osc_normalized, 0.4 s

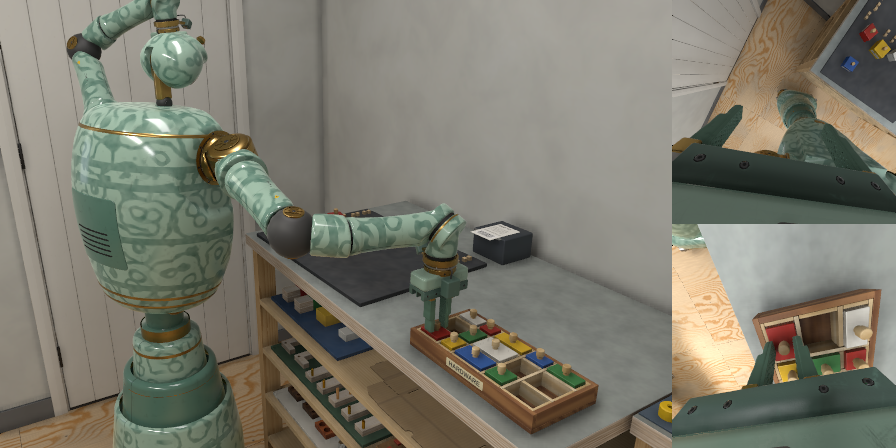R 170 -702 64, 0 1 -100, 94 -35 0, 25. L 287 239 485, 10 0 -100, 0 -100 0, 110. Base. Camera -803 -1235 680, 73 59 -34, 63 -78 -1

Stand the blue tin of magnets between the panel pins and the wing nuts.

[0.004, 0.005, 0.041, 0.000, 0.000, 0.000, 0.48, 0.000, 0.000, 0.000, 0.000, 0.000, 0.000, -1.00, 0.000, 0.000, 0.000]
